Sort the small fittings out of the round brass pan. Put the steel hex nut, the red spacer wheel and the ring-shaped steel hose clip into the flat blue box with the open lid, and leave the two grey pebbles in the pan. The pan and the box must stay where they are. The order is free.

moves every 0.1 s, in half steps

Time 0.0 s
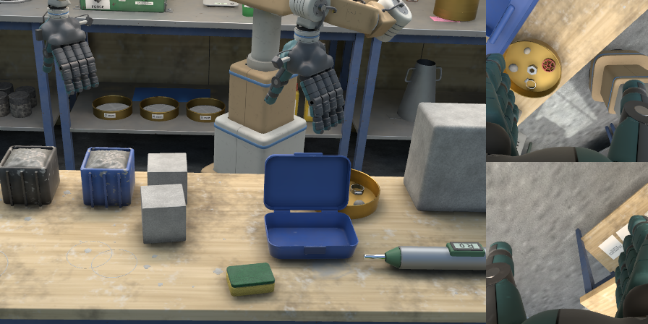C529 R373680704500600500574500432157t500404681i543593684m514593684r486593684l457593684e424618771 L542661617500600501427499568157t500597680i543407683m514407683r486407683l457407683e603615671

R502496506 L500496504t500499500i500501500m500501500r500501500l500501500
L508492503500506500500t500494500i500506500m500506500r500506500l500506500
L520484502499514498500t500488500i500512500m500512500r500512500l500512500
L534478503500524496500t500488500i500512500m500512500r500512500l500512500
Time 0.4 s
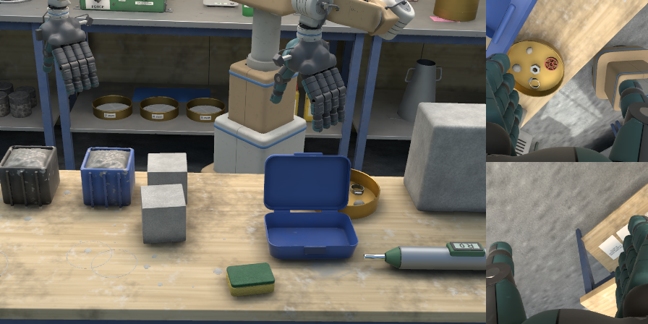C529 R373680704500600500574500432157t500404681i543593684m514593684r486593684l457593684e424618771 L545660617501600501432500573148t500589681i543416684m514416684r486416684l457416684e605613670

L540476502499530494500t500490500i500511500m500511500r500511500l500511500
L543474503499532494500t500490499i500511500m500511500r500511500l500511500
L543472503500532496500t500490500i500511500m500511500r500511500l500511500
L545472503500532496500t500490500i500511500m500511500r500511500l500511500
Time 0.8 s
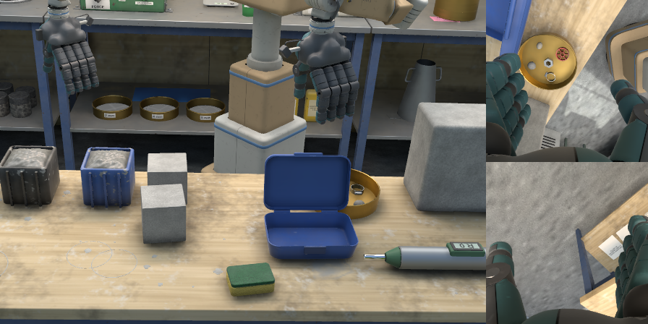C529 R373680704500600500574500432157t500404681i543593684m514593684r486593684l457593684e424618771 L554655617505600500452502588123t500577681i543429684m514429684r486429684l457429684e612606670

L545474503499532494500t500490500i500511500m500511500r500511500l500511500
L543474503499532494500t500490500i500511500m500511500r500511500l500511500
L543474503498532494500t500490500i500511500m500511500r500511500l500511500
L545474503498530494500t500490500i500511500m500511500r500511500l500511500
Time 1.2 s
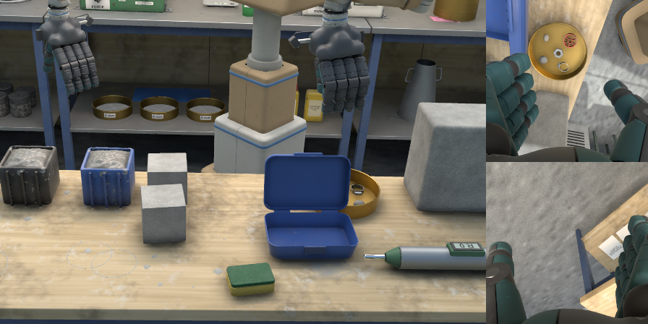C529 R373680704500600500574500432157t500404681i543593684m514593684r486593684l457593684e424618771 L564650616509600497476505597099t500567681i543442684m514442684r486442684l457442684e621595671

L545472504498530494500t500490500i500511500m500511500r500511500l500511500
L539474505498528494500t500490500i500511500m500511500r500511500l500511500
L532480504498522496500t500490500i500512500m500512500r500512500l500512500
L521486504499512498500t500490500i500512500m500512500r500512500l500512500
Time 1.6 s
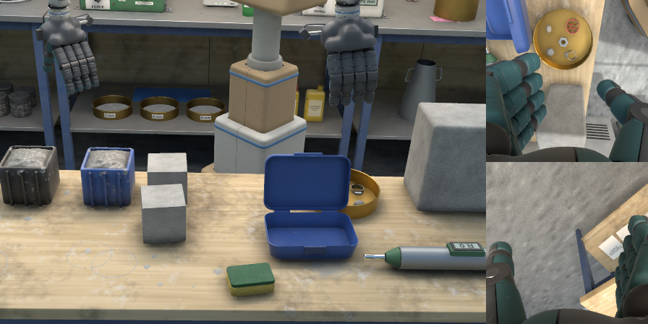C529 R373680704500600500573500432157t500404681i543593684m514593684r486593684l457593684e424618771 L571646616511599494495507600075t500557681i543456684m514456684r486456684l457456684e628582674

Lt500489500i500512500m500512500r500512500l500512500
L502494506500502500500t500489499i500513499m500513499r500513499l500513499
Lt500489499i500511499m500511499r500511499l500511499
Lt500488500i500506500m500506500r500506500l500506500
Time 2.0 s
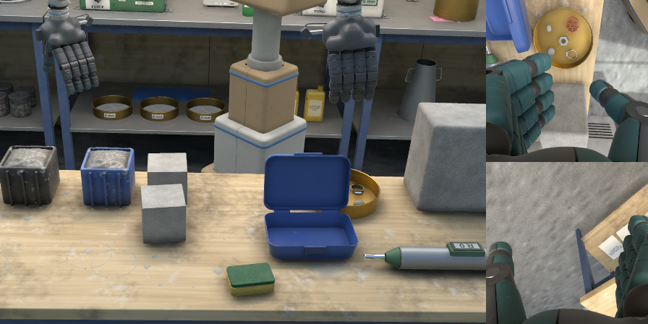C529 R373680704500600500574500432157t500404681i543593684m514593684r486593684l457593684e423617771 L572646616511599494496507600050t500546680i543470683m514470683r486470683l457470683e629579674

Lt500488500i500504500m500504500r500504500l500504500
Lt500488500
Lt500496499i500502500m500502500r500502500l500502500
Lt500489497i500506499m500506499r500506499l500506499
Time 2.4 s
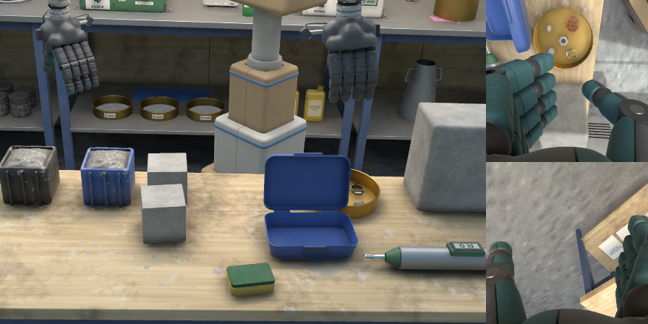C529 R373680704500600500574500432157t500404681i543593684m514593684r486593684l457593684e424618771 L572646616511599494496507600037t500536680i543473683m514473683r486473683l457473683e629579674

Lt500496500i500500501m500500501r500500501l500500501
R500500504 L503500503t500495499i500501500m500501500r500501500l500501500
R502508504e498500490 L504508505t500499501i500497500m500497500r500497500l500497500e492534497
R502520504e498512490 L502518506i500498500m500498500r500498500l500498500e492542497
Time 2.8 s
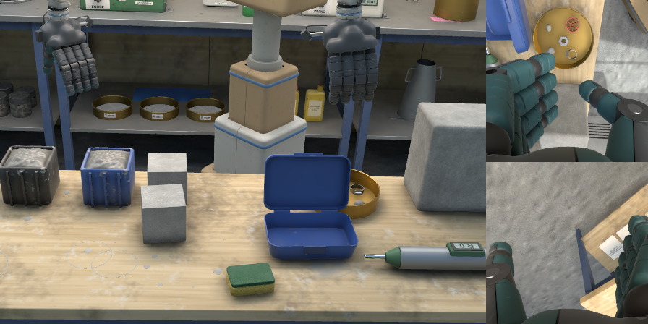C529 R373682704500600500574500432157t500404681i543593684m514593684r486593684l457593684e423618771 L572648616511599494496507600032t500531680i543473683m514473683r486473683l457473683e629581674

R502530504e498524490 L502526506e491552495
R500536504e498530490 L502534504e491560495
R500544504e498534490 L502542504e491568495
R502552504e500534489 L502550504e490576498
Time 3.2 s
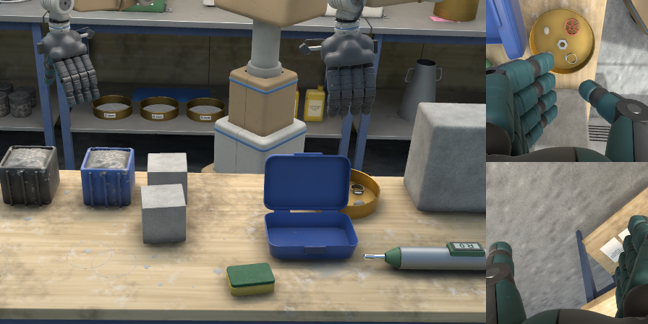C529 R373692704500600500573500432157t500404681i543593684m514593684r486593684l457593684e423627771 L572657616511599494496507600033t500531680i543473684m514473684r486473684l457473684e629589674

R502548504e500532489 L502548506e490572498
R502540504e499532492 L502540506e492564497
R502538504e499532492 L502536506e491560495
R502540506e498532490 L502536506e491562495
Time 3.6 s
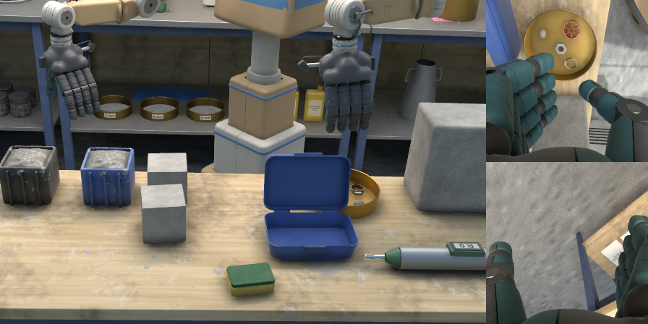C529 R373702704500600500574500432157t500404681i543593684m514593684r486593684l457593684e424637771 L572668616511599494496507600033t500531680i543473684m514473684r486473684l457473684e629599674

R502536504e498530490 L502534504e491558495
R500536504e498530490 L502536504e491558495
R500536504e498530490 L502536504e491558495
R502534504e498532490 L502534506e491554495
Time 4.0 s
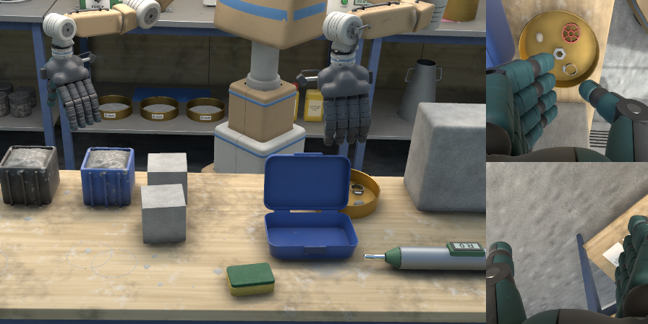C529 R373711704500600500574500432157t500404681i543593684m514593684r486593684l457593684e423646771 L572677616511599494496507600033t500531680i543473684m514473684r486473684l457473684e629608674

R502536504e498534490 L502534506e494554496
R502540504e498534490 L502536506e493558494
R502540504e498534490 L503538503e491558495
R502538504e498534490 L503536503e494556496
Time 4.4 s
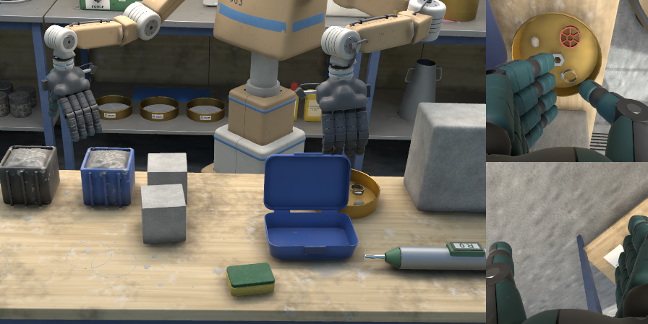C529 R373719704500600500574500432157t500404681i543593684m514593684r486593684l457593684e423656771 L572685616511599494496507600033t500531680i543473684m514473684r486473684l457473684e629616674

R502536504e497534493 L504534505e494554496
R502538504e496534491 L502536506e494554496
R502538504e496534491 L502536506e494556496
R502536504e496534491 L502534504e493552494
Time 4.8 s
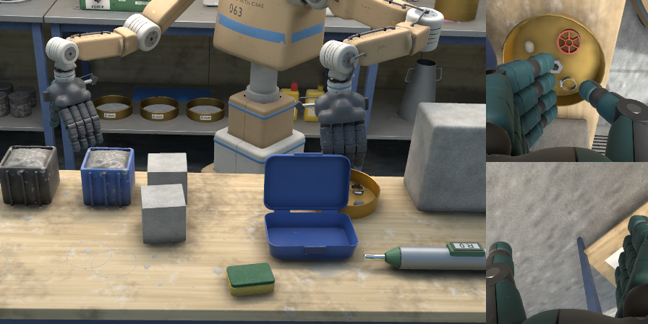C529 R373729704500600500574500432157t500404681i543593684m514593684r486593684l457593684e423665771 L572695616511599494496507600033t500531680i543473684m514473684r486473684l457473684e629623673

R500534504e497534493 L502534504e493550494
R500536504e497536493 L502534506e494548496
R502530504e496534491 L502528504e496540495
R501520502e496532491 L502518504e495530493
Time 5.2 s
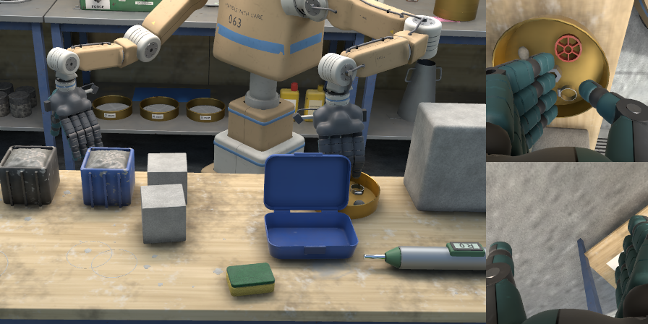C529 R373737704500600500574500432157t500404681i543593684m514593684r486593684l457593684e423675771 L572702616511599494496507600033t500531680i543473684m514473684r486473684l457473684e629628673

R501508502e496516491 L504508505e496524495
L504500505
hold
hold
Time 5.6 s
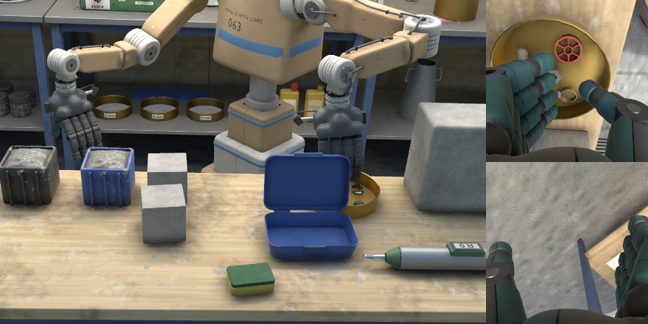C529 R373737704500600500573500432157t500404681i543593684m514593684r486593684l457593684e422678771 L572703616511599494496507600033t500531680i543473684m514473684r486473684l457473684e629628673

hold
hold
L507504495500498504500
L510514487501496508500
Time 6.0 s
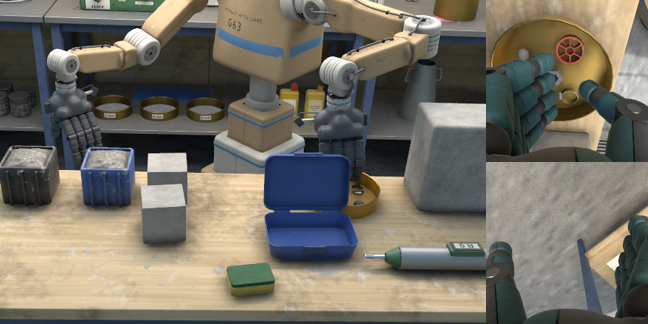C529 R373737704500600500574500432157t500404681i543593684m514593684r486593684l457593684e423678771 L572705614509599494495506600033t500531680i543473684m514473684r486473684l457473684e629628673

L514520481502496510500
L513520479500496511500
L512520482500496511500
L508518488501498508500
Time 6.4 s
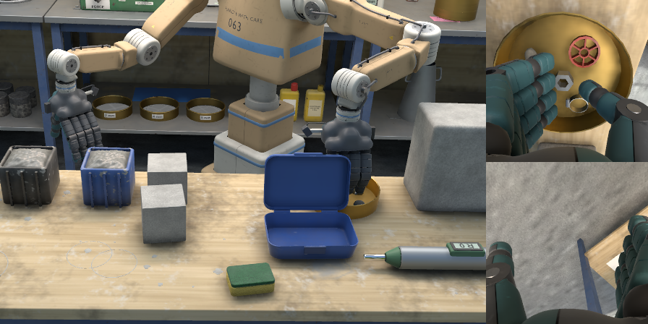C529 R373737704500600500574500432157t500404681i543593684m514593684r486593684l457593684e423678771 L574710609501600496491504600033t500531680i543473684m514473684r486473684l457473684e629633674

L505516496
L503514501
L503512503
L503508503t500497500i500503500m500503500r500503500l500503500
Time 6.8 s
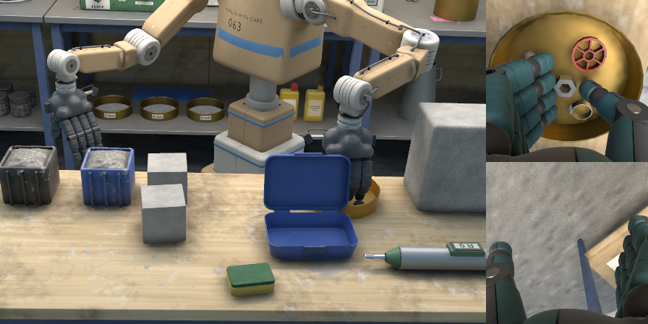C529 R373737704500600500574500432157t500404681i543593684m514593684r486593684l457593684e422678771 L575714609500600497491503600033t500531680i543473684m514473684r486473684l457473684e629638674

L502504504t500495500i500505500m500505500r500505500l500505500
Li500505500m500505500r500505500l500505500
L502500504t500495500i500505500m500505500r500505500l500505500
Lt500501500i500505500m500505500r500501500l500505500
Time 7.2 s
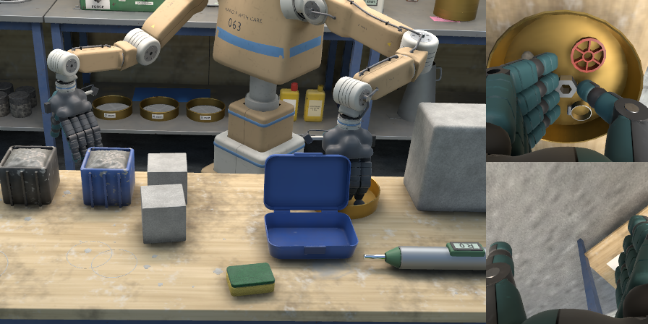C529 R373737704500600500573500432157t500404681i543593684m514593684r486593684l457593684e423678771 L574714609501600497492503600025t500528680i543478684m514478684r486478684l457478684e629639674

R501498502 Lt500501500i500505500m500500499r500499500l500505500
Li500506500m500499500l500506500
hold
hold
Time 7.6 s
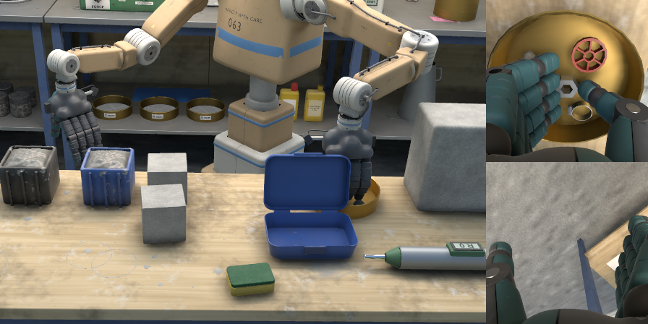C529 R373737704500600500574500432157t500404681i543593684m514593684r486593684l457593684e422678771 L575714609500600497491503600025t500530680i543479684m514479684r486479684l457479684e629639674

Li500506499l500506499
hold
L502496504
L502492506
L501486506
L499476509497500499500
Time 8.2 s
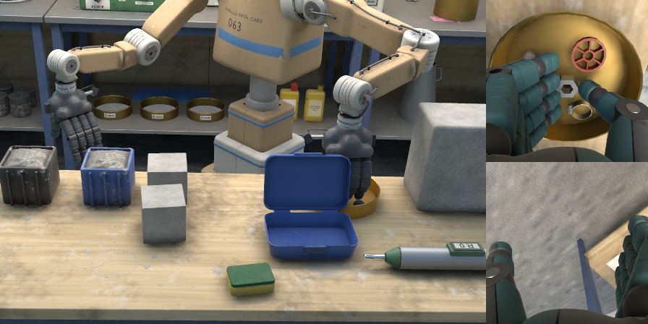C529 R373737704500600500574500432157t500404681i543593684m514593684r486593684l457593684e422678771 L574713609501600496491504600025t500530680i543479684m514479684r486479684l457479684e629638674

L497466514498498496500t500497499i500502499m500502499r500502499l500502499
L496460517498500494500t500492498i500504499m500504499r500504499l500504499
L494456518498500494500t500487496i500506498m500506498r500506498l500506498
L495458519498500494500t500486495i500506498m500506498r500506498l500506498
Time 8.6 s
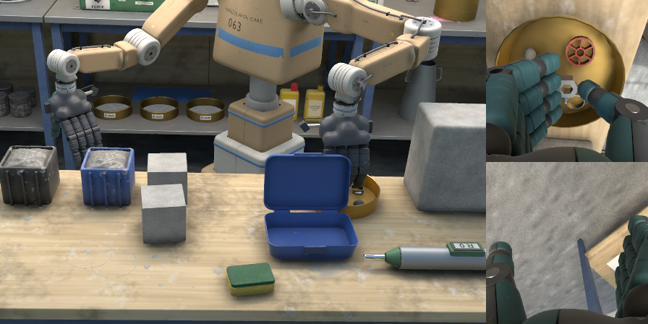C529 R373737704500600500573500432157t500404681i543593684m514593684r486593684l457593684e422678771 L573706612504600495491506599023t500529680i543481683m514481684r486481684l457481683e629629673

L499470513i500506498l500506498
Lt500487496m500506498r500506498
hold
L502496506
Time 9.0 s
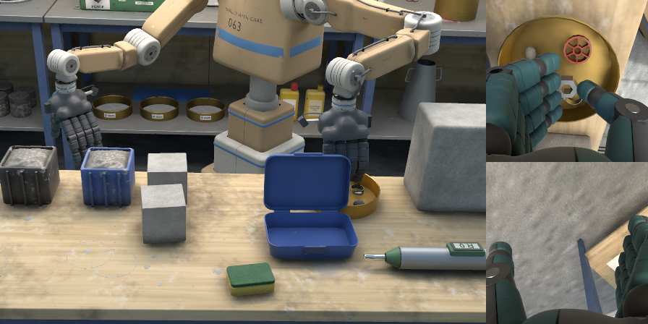C529 R373737704500600500573500432157t500404681i543593684m514593684r486593684l457593684e422678771 L573704612505600494491506599022t500528680i543481684m514480684r486480684l457481683e629625673

L501492506
L498480512
L494464516501500497500
L484446520
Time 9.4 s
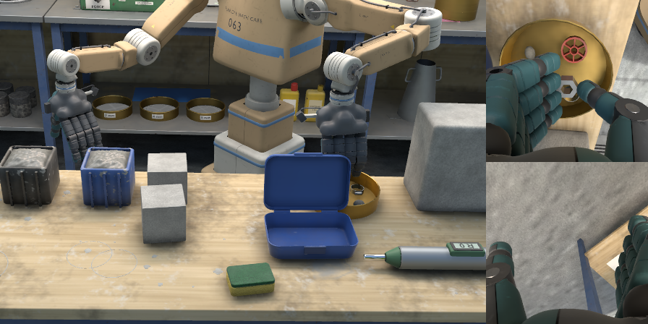C529 R373737704500600500574500432157t500404681i543593684m514593684r486593684l457593684e422678771 L572700613506600495491506599022t500528680i543481684m514481684r486480684l457481683e629622673

L475432517500498500500
L476416504500494500500
L482406488499486503500
L493406468496476506500
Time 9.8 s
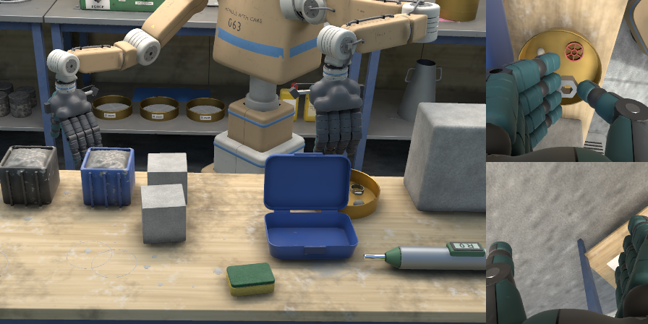C529 R373738704500600500574500432157t500404681i543593684m514593684r486593684l457593684e422678771 L565681612506600495484506598022t500528680i543481684m514481684r486480684l457481683e626617671

L504410453494468507500
L513420440493458509500
L518432429489450511500
L520450424488444512500
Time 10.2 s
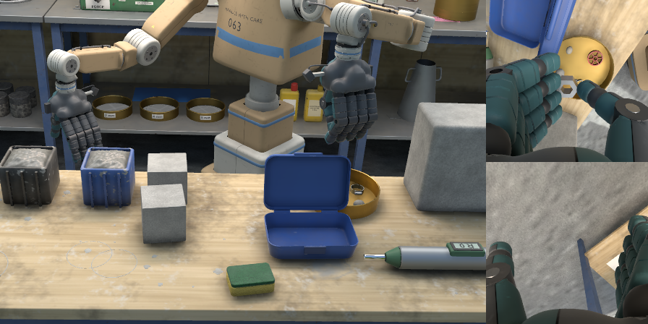C529 R373737704500600500574500432157t500404681i543593684m514593684r486593684l457593684e423678771 L567665597500599490452509587022t500528680i543481684m514481684r486480684l457481683e620621666

L518466420489442509500
L513486418489440509500
L505506420491440508500
L497528423492440506500
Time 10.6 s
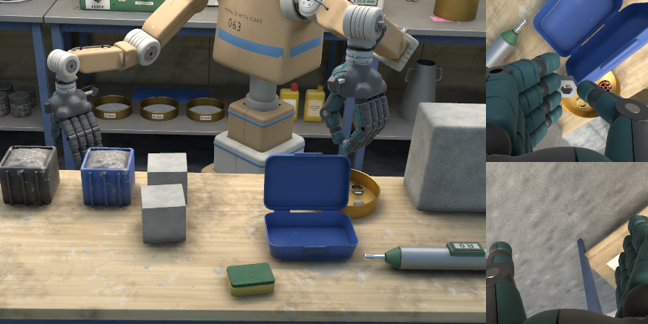C529 R373737704500600500574500432157t500404681i543593684m514593684r486593684l457593684e423678771 L569664578499599484418508557022t500528680i543481684m514480684r486480684l457481683e607631657

L486548428493442503500
L477566436494444501500
L471576443495448498500
L468578455494456496500
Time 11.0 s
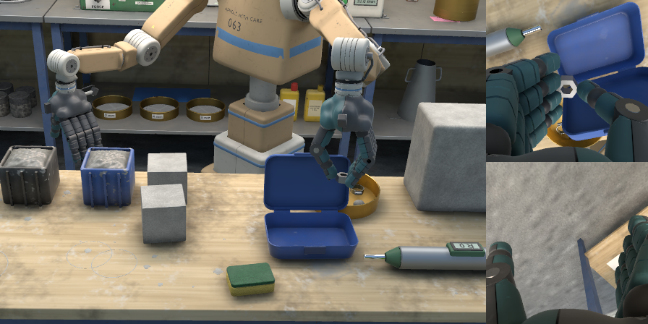C529 R373738704500600500574500432157t500404681i543593684m514593684r486593684l457593684e423679771 L564679564504598483402508521022t500528680i543481684m514480684r486480684l457481683e588640651

L468572466496464495500
L475564476497474497500
L478554485497482497500
L484542494497488497500
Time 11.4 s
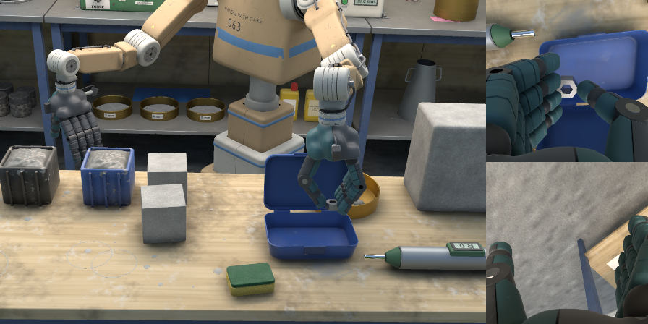C529 R373737704500600500573500432157t500404681i543593684m514593684r486593684l457593684e423679771 L558692558509598484401510503022t500528680i543481684m514481684r486480684l457481683e575643648

L487530499
L493514505497498499500
L499502507
hold
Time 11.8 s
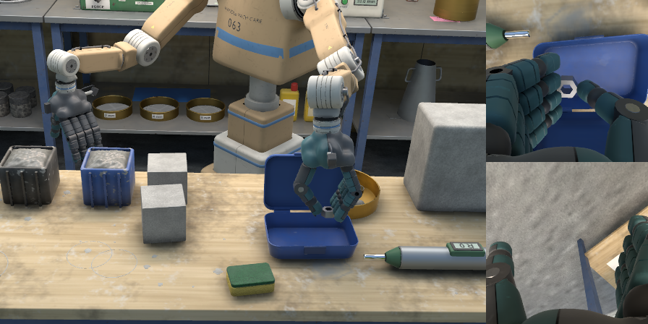C529 R373737704500600500573500432157t500404681i543593684m514593684r486593684l457593684e423679771 L557695557510598483401511501022t500528680i543481684m514481684r486480684l457481683e572645649

L501496506
L501498506
L501510506
L501522506
L501534506503500501500
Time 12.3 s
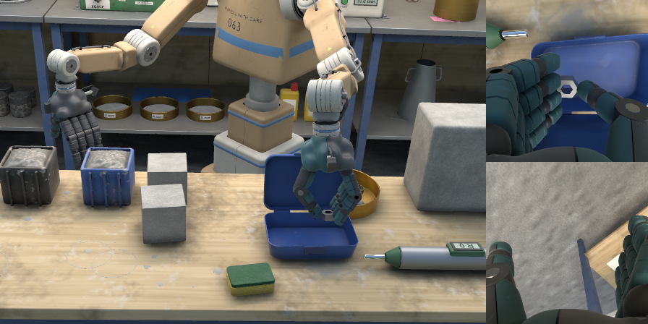C529 R373737704500600500574500432157t500404681i543593684m514593684r486593684l457593684e423679771 L557699557510598483401511501022t500528680i543481684m514481684r486480684l457481683e572646649

L498536505504498500500
L496534506
L499530509502500499500
L504526509
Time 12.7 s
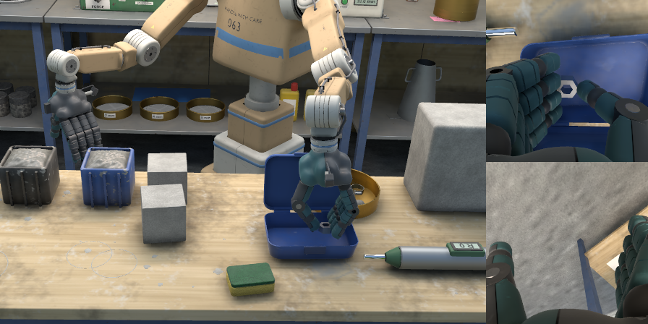C529 R373738704500600500574500432157t500404681i543593684m514593684r486593684l457593684e423679771 L557707557511598486401511501022t500528680i543481684m514481684r486480684l457481683e568646649

L501522508
L499518509
L499512509
L501508508
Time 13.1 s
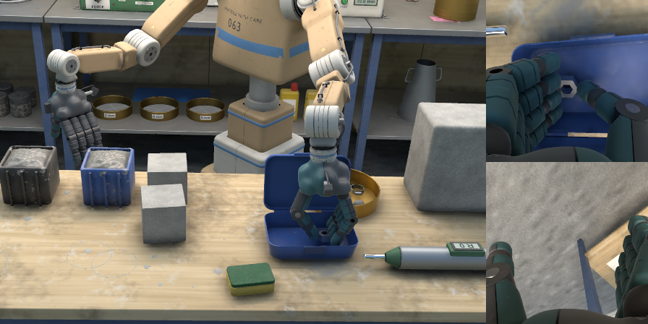C529 R373738704500600500573500432157t500404681i543593684m514593684r486593684l457593684e423679771 L557713557511598486401511501022t500528680i543481684m514481684r486480684l457481683e567647649

L501504508t500491498i500505499m500505499r500505499l500504499
Lt500497499i500502499m500502499r500502499l500502499
Lt500501500i500499500m500499500r500499500l500499500
Lt500501500i500499500l500499500
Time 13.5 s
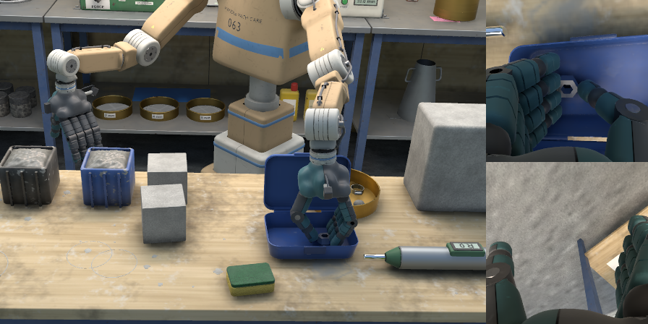C529 R373737704500600500573500432157t500404681i543593684m514593684r486593684l457593684e423679771 L557714557510598486401511501023t500529680i543480684m514480684r486480684l457480684e566647649

Lt500502500i500498500m500498500r500498500l500498500
Lt500502500i500497500m500497500r500497500l500497500
Lt500505500i500494500m500494500r500494500l500494500
Lt500506500i500493500m500493500r500492500l500493500
